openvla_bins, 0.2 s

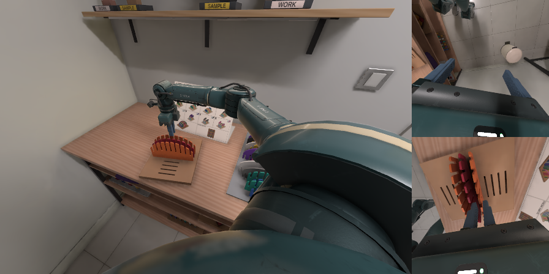R -162 -24 684, 1 76 65, 15 -64 75, 13. L -404 191 -30, -1 76 65, -71 46 -54, 110. Base. Head -45 41. Camera 584, 0 -76 -65

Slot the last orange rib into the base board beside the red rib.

129 123 124 128 128 128 30 128 128 128 128 128 128 255 128 128 128 128 128
